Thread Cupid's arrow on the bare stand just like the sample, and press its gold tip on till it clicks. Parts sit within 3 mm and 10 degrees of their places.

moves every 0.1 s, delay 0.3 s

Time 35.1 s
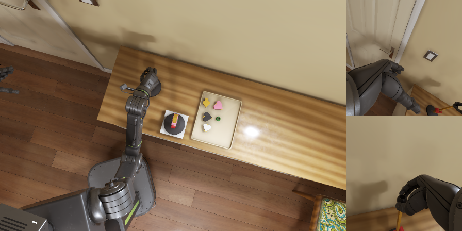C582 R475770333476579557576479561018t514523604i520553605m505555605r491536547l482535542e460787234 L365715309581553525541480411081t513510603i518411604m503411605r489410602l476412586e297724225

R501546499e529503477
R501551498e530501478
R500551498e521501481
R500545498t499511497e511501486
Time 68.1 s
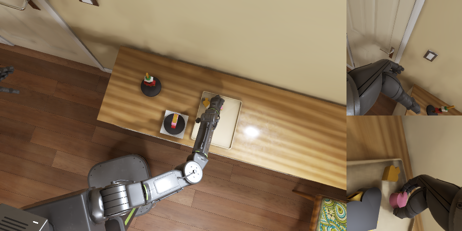C582 R567832308550587502497499600040t513511605i520564606m505563606r492534556l482533550e521757225 L365715309581553525541479411081t513510603i518411604m503411605r489410602l476412586e297724225

Rt502523495i499487498m500488497l501500498
Rr500500498
R500494499501500501500r500500498l500500498
R500485498502501503500r500500498l500500498
R500474499505502505500
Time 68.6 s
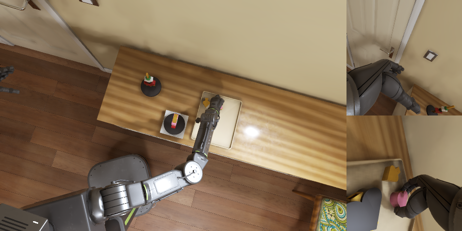C582 R566832309550587502497499600038t513514604i520565605m505564605r492533553l483533548e521757225 L365715309581553525541479411081t513510603i518411604m503411605r489410602l476412586e297724225

R499463500508503508500r500500498l500501498
R497453502510504510500
R494444505512505512500
R491438508514505513500r500501499l500501499
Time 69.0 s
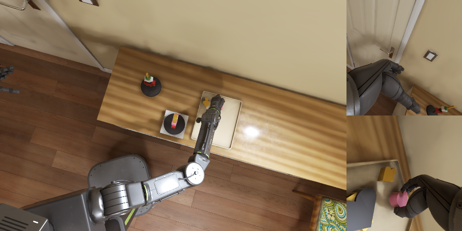C582 R567828309548588503499497600038t513514604i521564605m505564605r492533550l482533545e523754223 L365715309581553525541479411081t513510603i518411604m503411605r489410602l476412586e297724225

R489436511515506514500
R487436511514507514500
R484436511514507514500
R481437511515508514500r500501499
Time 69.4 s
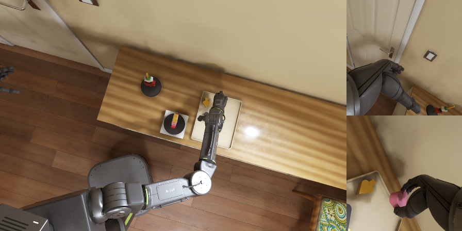C582 R565811311536592513505484599038t513514604i521564605m505564605r492534549l482534544e528746216 L365715309581553525541479411081t513510603i518411604m503411605r489410602l476412586e297724225

R478438510515508514500
R475439508515509513500
R472440506515509513500
R468443503515510513500
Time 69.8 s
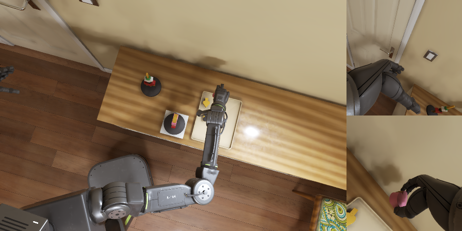C582 R559789315522594526517470594038t513514604i521564605m505564605r492534548l482535543e530744210 L365715309581553525541479411081t513510603i518411604m503411605r489410602l476412586e297724225

R464445500516510512500r499501499
R459450497516511511500
R454454494517512510500e483527502
R448462491517513509500
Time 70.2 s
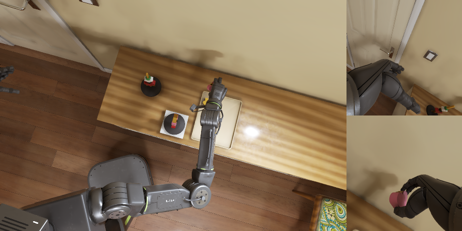C582 R550768319510591541533458585038t513514604i520564605m505564605r492535547l482535543e527750207 L365715309581553525541479411081t513510603i518411604m503411605r489410602l476412586e297724225

R444470489517513508500
R440480488517514506500
R436489489517514505500e462540513
R434498493517514504500e455540516
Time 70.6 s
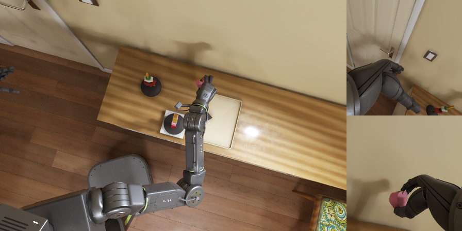C582 R534752318507582556550448570038t513514604i520564605m505564605r491536547l482535543e521759207 L365715309581553525541479411081t513510603i518411604m503411605r489410602l476412586e297724225

R433506498517514503500e447540519
R434512505516514502500e430543522
R435517513516514502500e416540524
R439520522515514502500
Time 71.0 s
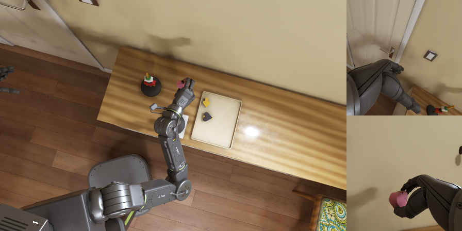C582 R514747314513570570564440548038t513514604i520564605m505564605r491536547l482535543e509773211 L365715309581553525541479411081t513510603i518411604m503411605r489410602l476412586e297724225

R443521529515514502500e430517527
R451521532515513502500e446507528
R461520531514512502500e458501528
R472519526513510501500
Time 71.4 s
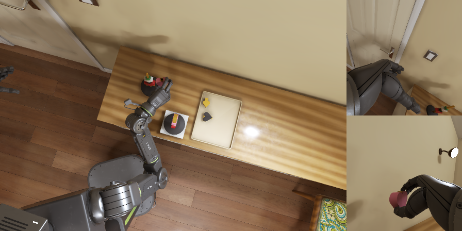C582 R493752318524557579573436524038t513514604i520564605m505564605r491536547l482535543e483787218 L365715309581553525541479411081t513510603i518411604m503411605r489410602l476412586e297724225

R483517518511508501500
R491514510508506501500
hold
hold
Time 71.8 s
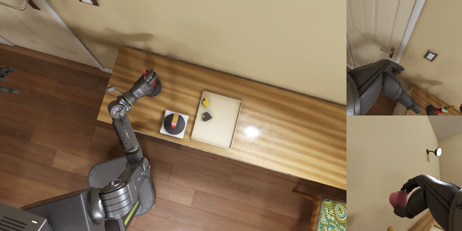C582 R478759329535544583576435502038t513514604i520564605m505564605r491536547l482535543e466788227 L365715309581553525541479411081t513510603i518411604m503411605r489410602l476412586e297724225

hold
hold
hold
hold
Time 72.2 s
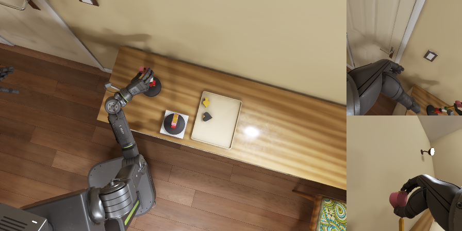C582 R476763332540538584577436493038t513514604i520564605m505564605r491536547l482535543e462788229 L365715309581553525541480411081t513510603i518411604m503411605r489410602l476412586e297724225

R501500499
R502500499t503523495i498488498
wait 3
R501502498502499500500
R502505497503498500500
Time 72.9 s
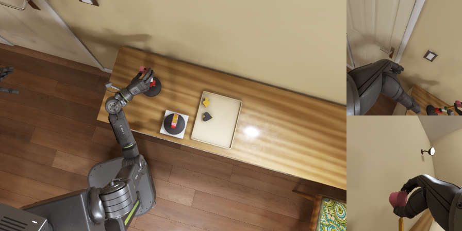C582 R476763332539538583577436493038t514513604i520564605m505563605r491536547l482535543e463788229 L365715309581553525541479411081t513510603i518411604m503411605r489410602l476412586e297724225

R502507497503498500500
R501508498
R500510499
R500513499
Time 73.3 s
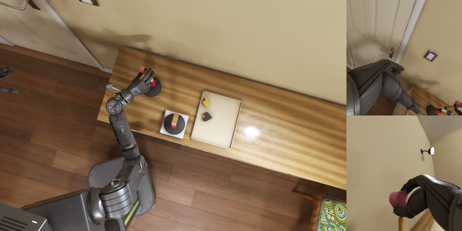C582 R476764332538537585577436493038t514513604i520564605m505563605r491536547l482535543e463788228 L365715309581553525541479411081t513510603i518411604m503411605r489410602l476412586e297724225

R500518499
R501524499
R501528499
R501528498
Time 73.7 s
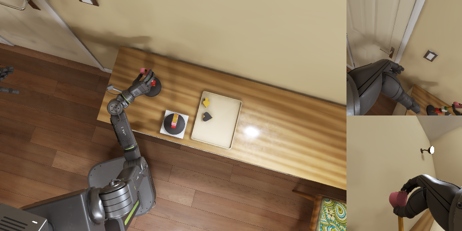C582 R476768332538536585577436493038t514513604i520564605m505563605r491536547l482535543e464789227 L365715309581553525541479411081t513510603i518411604m503411605r489410602l476412586e297724225

R500524499
R500518499t500518496i499491498m500492498
R500511499t500506500i500497500m500497500
Rt500499500i500501500m500501500
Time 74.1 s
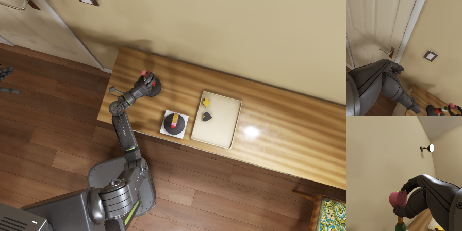C582 R476777332538536585577436493038t514513604i520564605m505563605r491536547l482535543e465789225 L365715309581553525541479411081t513510603i518411604m503411605r489410602l476412586e297724225

Ri500501500m500501500
R501500499t501499500i500502500m500502500
Rt500498500i500502500m500502500
Rt500495500i500505500m500506500r500499501l500500501
